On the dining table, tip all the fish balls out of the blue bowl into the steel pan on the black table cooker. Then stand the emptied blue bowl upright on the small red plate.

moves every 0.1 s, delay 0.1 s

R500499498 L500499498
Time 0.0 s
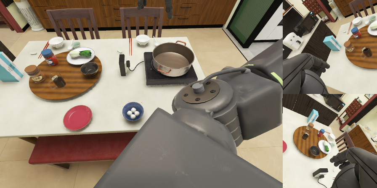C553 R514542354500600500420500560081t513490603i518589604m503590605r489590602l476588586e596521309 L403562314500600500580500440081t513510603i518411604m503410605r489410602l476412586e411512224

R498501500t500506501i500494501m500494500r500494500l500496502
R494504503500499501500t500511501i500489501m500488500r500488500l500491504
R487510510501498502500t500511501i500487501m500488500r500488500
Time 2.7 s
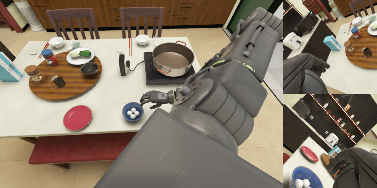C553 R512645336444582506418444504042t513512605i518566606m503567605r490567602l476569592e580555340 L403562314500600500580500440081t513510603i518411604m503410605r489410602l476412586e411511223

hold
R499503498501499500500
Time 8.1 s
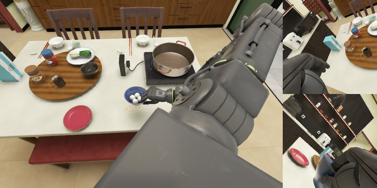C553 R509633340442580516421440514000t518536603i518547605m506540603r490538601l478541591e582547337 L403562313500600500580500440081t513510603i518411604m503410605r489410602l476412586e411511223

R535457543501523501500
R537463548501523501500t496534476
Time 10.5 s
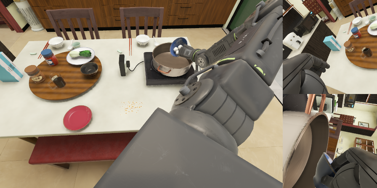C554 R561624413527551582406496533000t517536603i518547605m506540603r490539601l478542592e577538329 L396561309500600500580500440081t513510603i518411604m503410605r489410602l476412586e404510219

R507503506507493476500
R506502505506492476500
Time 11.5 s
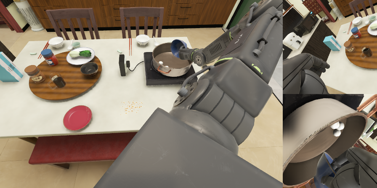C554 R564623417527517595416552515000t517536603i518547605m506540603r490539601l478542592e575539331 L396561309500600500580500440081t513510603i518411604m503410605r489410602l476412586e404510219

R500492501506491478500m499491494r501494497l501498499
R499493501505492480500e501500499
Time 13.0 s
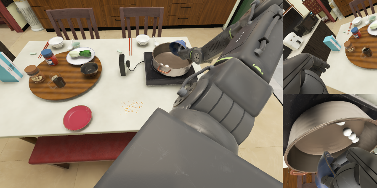C554 R564619418518503598435575510000t517536603i518547605m505540603r491539601l478541591e575537331 L396561309500600500580500440081t513510603i518411604m503410605r489410602l476412586e404510219

R493485491498505514500
R487482487498506519500
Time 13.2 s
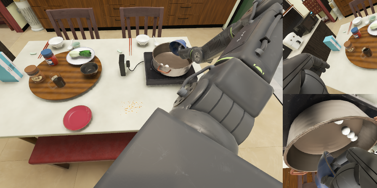C554 R566619418520504598433573511000t517536603i518547605m505540603r491539601l478541591e577537330 L398561310500600500579500439081t513510603i518411604m503410605r489410602l476412586e404511220

R481481483497507522500
R474482478496506524500
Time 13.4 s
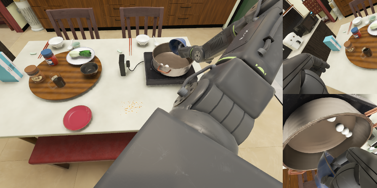C554 R564616416523507597427567512000t517536603i518547605m505540603r491539601l478541591e578535329 L398561310500600500579500439081t513510603i518411604m503410605r489410602l476412586e404511220

R467484475496504526500
R461487471495502526500
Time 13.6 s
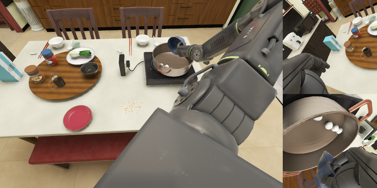C554 R558613413525512596419557514000t517536603i518547605m505540603r491539601l478541591e577531328 L396561309500600500580500440081t513510603i518411604m503410605r489410602l476412586e404510219

R455490468494500526500
R450493465493499525500
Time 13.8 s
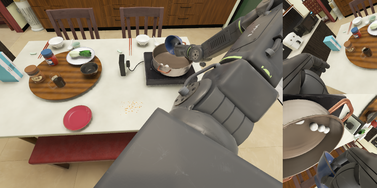C554 R551611408524520595410542514000t517536603i518547605m505540603r491539601l478541591e578528325 L396561309500600500580500440081t513510603i518411604m503410605r489410602l476412586e404510219

R446496463492497525500e506503495
R443499461491496525500e506507497
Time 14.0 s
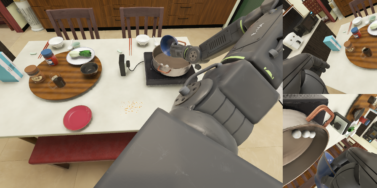C554 R543611403520527594405530512000t517536603i518547605m505540603r491539601l478541591e579528324 L396561309500600500580500440081t513510603i518411604m503410605r489410602l476412586e404510219

R440501460490495525500
R438502459489495524500
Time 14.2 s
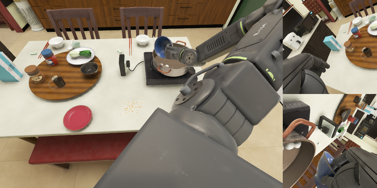C553 R540612402514534593402517508000t517536603i518547605m505540603r491539601l478541591e587531329 L403562313500600500580500440081t513510603i518411604m503410605r489410602l476412586e411511223

R438504458489495523500
R437506458488494521500i497474484m499493496r501494496l502499499
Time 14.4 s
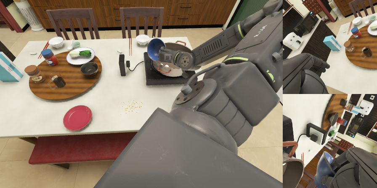C554 R526612392509539591401508506000t517536603i518547605m505540603r491539601l478541591e580530324 L396561309500600500580500440081t513510603i518411604m503410605r489410602l476412586e404510219

R438507458487494520500
R438508458486493519500
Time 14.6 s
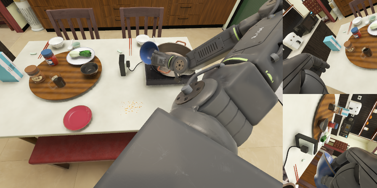C554 R516613386502546589400496504000t517536603i518547605m505540603r491539601l478541591e580533326 L396561309500600500580500440081t513510603i518411604m503410605r489410602l476412586e404510219

R438509458485493519500r499496497l500499500
R438510458485493518500
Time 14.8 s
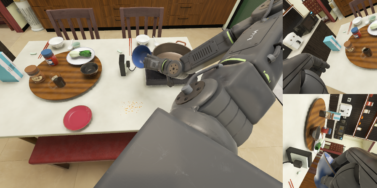C553 R512616384493552585401486501000t517536603i518547605m505540603r492539601l479541591e585538333 L403562313500600500580500440081t513510603i518411604m503410605r489410602l476412586e411512223

R439511458484494518500
R440512458483494516500r501493496
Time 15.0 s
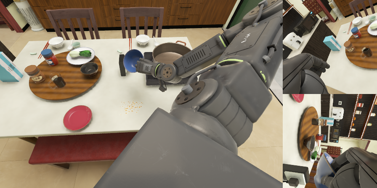C553 R499619375482560578404473498000t517536603i518547605m505540603r490539601l478541591e582546338 L403562313500600500580500440081t513510603i518411604m503410605r489410602l476412586e411511223

R440512459483494516500
R440513458482494514500r502491495
